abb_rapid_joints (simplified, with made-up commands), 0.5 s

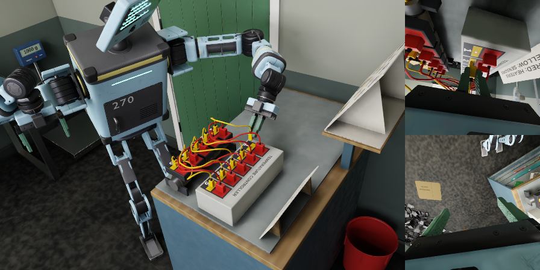R joints 138 77 -80 124 -63 115 -126, 321 -367 310, 0 0 -100, 0 100 0, 110. L joints 113 64 -95 94 125 -55 -53, 552 271 159, 23 -66 -71, 95 32 0, 14. Torso joints 449. Base. Camera 1362 -342 936, -71 36 -60, 52 85 -11
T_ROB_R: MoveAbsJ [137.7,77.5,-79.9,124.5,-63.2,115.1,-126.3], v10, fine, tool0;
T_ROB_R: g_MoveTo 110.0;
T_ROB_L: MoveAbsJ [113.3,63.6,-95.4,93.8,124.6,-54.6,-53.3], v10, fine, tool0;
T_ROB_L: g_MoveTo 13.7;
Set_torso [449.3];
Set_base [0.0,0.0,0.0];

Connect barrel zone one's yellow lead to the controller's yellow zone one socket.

T_ROB_L: MoveAbsJ [111.8,63.5,-95.4,93.7,124.4,-53.6,-54.1], v30, fine, tool0;
T_ROB_L: g_MoveTo 0.0;
Set_base [0.0,-0.1,0.0];
